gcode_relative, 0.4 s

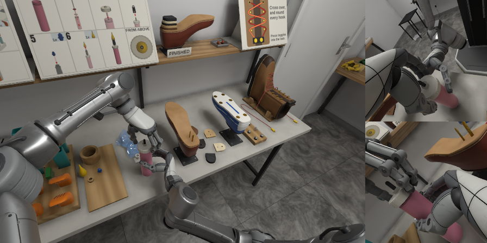R 626 1 109, 76 64 -13, 64 -77 -1, 40, tips 13 19 134, 25 74 136, 6 75 135, -11 76 131. L 628 8 177, 0 0 -100, 71 70 0, 60, tips 12 -13 134, 26 -89 135, 7 -89 136, -11 -43 67. Base. Camera 176 118 713, 64 -37 -67, -44 -89 7

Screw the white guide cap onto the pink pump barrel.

T1 G91 G1 X0.0 Y0.0 Z0.0 A0.0 B0.0 C0.0 S24.8
T2 G91 G1 X-1.0 Y0.3 Z-0.4 A0.2 B-0.4 C33.7 S63.8
T2 M100 (thumb) 0.0 0.9 0.0
T2 M100 (index) 0.0 -1.5 0.0
T2 M100 (ring) 0.0 0.4 1.3
